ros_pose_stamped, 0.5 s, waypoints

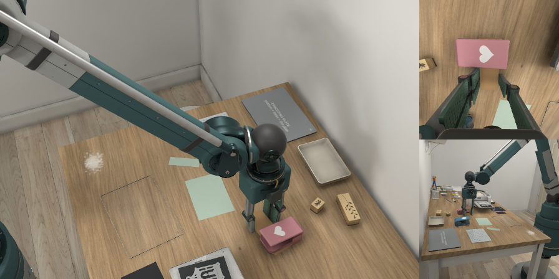R 770 -177 784, 0 0 -100, -99 -16 0, 51. Camera 405 -849 1952, 22 63 -75, 93 -36 -3
pose: {position: {x: 0.7695, y: -0.1772, z: 0.7841}, orientation: {x: 0.760, y: -0.650, z: -0.001, w: 0.002}}
gripper: {position: 0.0513}

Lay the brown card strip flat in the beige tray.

pose: {position: {x: 0.7596, y: -0.1111, z: 0.7912}, orientation: {x: 0.760, y: -0.650, z: -0.001, w: 0.002}}
gripper: {position: 0.0501}
